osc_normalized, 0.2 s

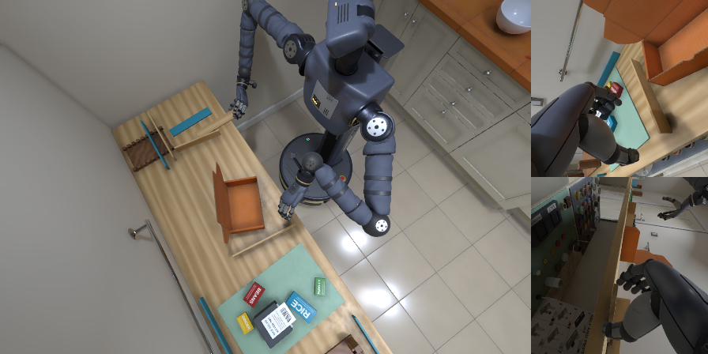R 360 -377 811, 87 7 -49, 2 98 19, 62, tips 15 8 124, 21 86 126, 4 85 125, -13 85 122, -28 88 110. L 446 247 996, 8 42 -90, -100 4 -7, 75, tips 15 -2 125, 21 -91 125, 4 -92 125, -13 -92 122, -27 -92 108. Base. Camera 610 376 1995, -14 -28 -95, -82 58 -5

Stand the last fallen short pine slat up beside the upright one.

[0.015, 0.006, -0.006, 0.219, -0.005, 0.001, -0.30, 0.000, 0.000, 0.000, 0.000, 0.000, 0.000, 0.000, 0.000, 0.000, 0.000, 0.000, 0.000, 0.000, 0.000, 0.000, 0.000, 0.000, 0.000, 0.000, 0.000, 0.000, -0.57, 0.000, 0.000, 0.000, 0.000, 0.000, 0.000, 0.000, 0.000, 0.000, 0.000, 0.000, 0.000, 0.000, 0.000, 0.000, 0.000, 0.000, 0.000]
